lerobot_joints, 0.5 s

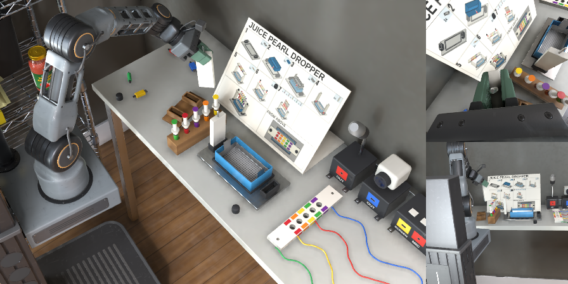R joints -20 19 102 118 -51 102, 580 55 237, 55 -53 -64, -69 -73 0, 16. Torso joints 517. Base. Camera -121 -1059 1471, 34 52 -78, 84 -55 0
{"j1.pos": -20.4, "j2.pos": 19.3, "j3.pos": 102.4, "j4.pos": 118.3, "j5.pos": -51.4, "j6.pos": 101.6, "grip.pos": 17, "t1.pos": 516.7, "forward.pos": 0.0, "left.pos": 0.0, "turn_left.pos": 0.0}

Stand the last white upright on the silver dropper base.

{"j1.pos": -5.9, "j2.pos": 10.0, "j3.pos": 111.4, "j4.pos": 99.9, "j5.pos": -25.2, "j6.pos": 96.3, "grip.pos": 0, "t1.pos": 516.7, "forward.pos": 0.0, "left.pos": 0.0, "turn_left.pos": 0.0}
